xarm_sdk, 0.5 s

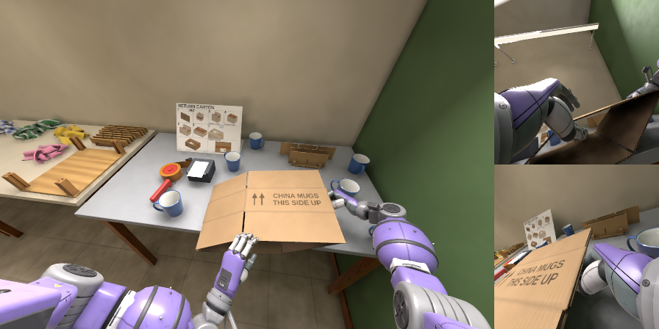R 522 -219 879, -6 84 -54, 100 7 -1, 0, tips 13 43 123, 22 50 125, 4 50 125, -12 51 121. L 307 19 908, 79 -45 -42, -50 -6 -87, 44, tips 15 -17 124, 21 -76 125, 4 -76 125, -13 -77 122. Base. Head 7 41. Camera 97 11 1435, 75 10 -66, 13 -99 0
right.set_servo_cartesian([521.6, -218.7, 879.3, -179.1, -57.1, 93.2])
right.set_gripper_position(0)
right.move_thumb(13.0, 42.7, 122.5)
right.move_index(22.0, 49.6, 125.4)
right.move_middle(3.5, 50.0, 125.3)
right.move_ring(-12.2, 50.6, 121.3)
left.set_servo_cartesian([307.0, 19.0, 908.2, -116.0, -15.5, -112.2])
left.set_gripper_position(389)
left.move_thumb(15.2, -17.3, 124.3)
left.move_index(20.9, -76.1, 125.3)
left.move_middle(4.0, -76.4, 125.4)
left.move_ring(-12.9, -76.9, 121.8)
base.move(0.0, 0.0, 0.0)
head.move(7.5, 41.2)

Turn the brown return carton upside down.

right.set_servo_cartesian([522.1, -218.8, 880.4, -179.4, -57.0, 93.4])
right.move_thumb(13.3, 43.0, 122.0)
right.move_index(21.7, 48.3, 125.7)
right.move_middle(4.0, 49.1, 125.4)
right.move_ring(-12.2, 51.2, 121.1)
left.set_servo_cartesian([322.0, -9.1, 908.3, -116.3, -15.5, -112.1])
left.set_gripper_position(393)
left.move_index(20.9, -76.3, 125.8)
left.move_middle(4.1, -76.7, 125.1)
base.move(0.1, 0.1, 0.0)
